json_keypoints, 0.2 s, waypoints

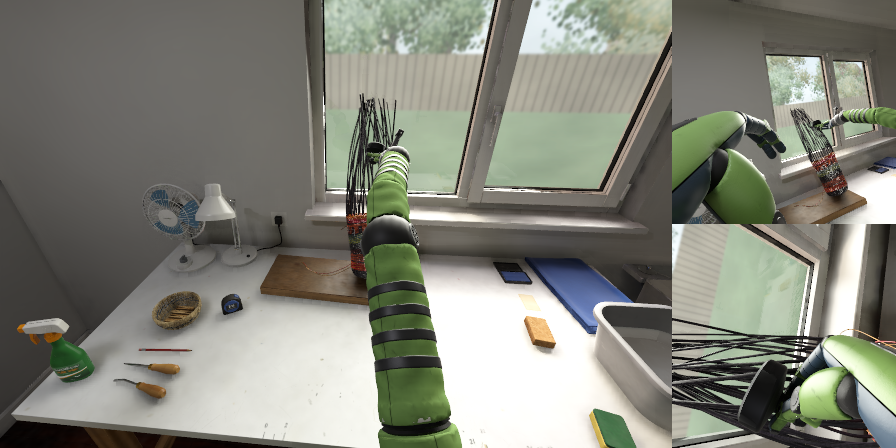R 784 -845 530, 100 -8 -5, -10 -84 -53, 0, tips 15 40 147, 14 55 143, 6 38 69. L 667 148 559, -15 -72 -68, -42 67 -61, 118, tips 15 27 141, 23 -110 144, 6 -110 144. Head -40 29. Camera 45 -61 840, 67 -56 -49, -64 -77 0
{"right": {"points": [664.7, -835.3, 535.7, 785.1, -837.0, 535.5, 783.2, -853.8, 524.8], "thumb": [14.9, 40.1, 146.7], "index": [14.3, 55.2, 143.3], "middle": [6.2, 37.6, 68.7]}, "left": {"points": [684.0, 233.8, 640.7, 637.2, 193.7, 516.7, 695.8, 101.6, 601.3], "thumb": [15.1, 27.5, 140.9], "index": [23.1, -110.2, 143.8], "middle": [6.1, -110.3, 143.7]}, "head": [-0.700, 0.506]}

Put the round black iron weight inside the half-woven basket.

{"right": {"points": [673.1, -839.9, 523.0, 793.5, -841.7, 522.7, 791.6, -858.6, 512.2], "thumb": [12.4, 61.1, 141.7], "index": [20.2, 21.2, 123.5], "middle": [6.6, 36.7, 66.2]}, "left": {"points": [683.7, 234.1, 640.8, 636.9, 193.9, 516.8, 695.6, 101.9, 601.4]}}
